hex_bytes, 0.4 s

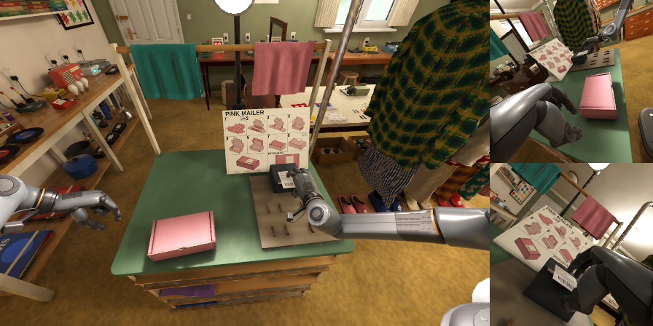R 190 561 481, -8 76 64, -8 -65 76, 48, tips 17 15 124, 26 79 125, 6 79 125, -15 79 121. L -409 501 282, 24 96 -12, -71 9 -70, 14, tips 17 -25 124, 25 -67 125, 6 -44 75, -13 -40 67. Base. Head -6 43. Camera 1454, 0 68 73, 100 0 0

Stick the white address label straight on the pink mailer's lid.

7FE85580A800800800817800800800800800800800800800800800800800800800800800800DAE800800800800800800800800800800800800800800800800800
